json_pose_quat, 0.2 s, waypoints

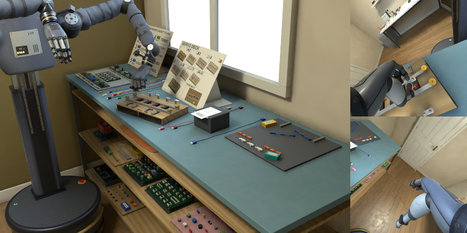R 434 73 1168, 0 0 -100, 100 0 0, 96, tips 15 -12 123, 21 106 124, 4 106 125, -13 107 122, -28 104 102. L 280 463 887, 0 0 -100, -29 96 0, 1, tips 18 -34 107, 19 -57 108, 7 -44 67, -10 -41 60, -22 -40 54. Base. Camera 1973 -338 1544, -79 47 -40, 53 85 -5
{"right": {"position": [0.434, 0.073, 1.168], "rotation": [0.000, 0.707, 0.707, 0.000], "gripper": 0.096, "thumb": [0.015, -0.012, 0.123], "index": [0.021, 0.106, 0.124], "middle": [0.004, 0.106, 0.125], "ring": [-0.013, 0.107, 0.122], "little": [-0.028, 0.104, 0.102]}, "left": {"position": [0.280, 0.463, 0.887], "rotation": [0.001, -0.147, 0.989, 0.000], "gripper": 0.001, "thumb": [0.018, -0.034, 0.107], "index": [0.019, -0.057, 0.108], "middle": [0.007, -0.044, 0.067], "ring": [-0.010, -0.041, 0.060], "little": [-0.022, -0.040, 0.054]}, "base": [0.000, 0.000, 0.000]}

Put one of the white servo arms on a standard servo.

{"right": {"position": [0.435, 0.073, 1.168]}, "left": {"position": [0.281, 0.464, 0.886], "gripper": 0.000, "thumb": [0.018, -0.037, 0.105], "index": [0.019, -0.053, 0.106], "little": [-0.021, -0.040, 0.054]}}
